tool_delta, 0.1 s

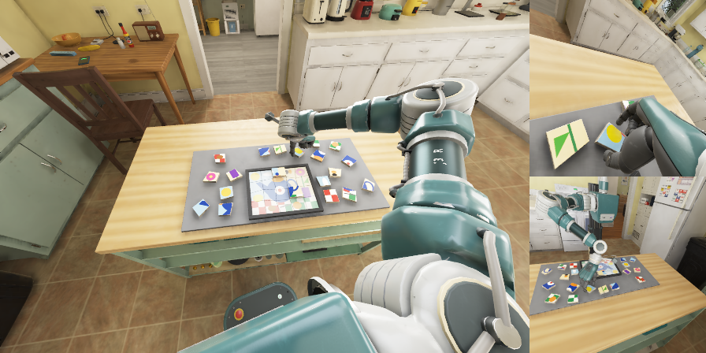R 139 542 531, 1 100 0, 67 -1 74, 30, tips 15 16 124, 15 78 125, 6 44 74, -9 40 66, -21 39 60. Base. Camera 576, 0 81 58, 100 0 0

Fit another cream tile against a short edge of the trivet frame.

R500500507500500500491t500508500i500492500m500500500r500500500l500500500 B500500500
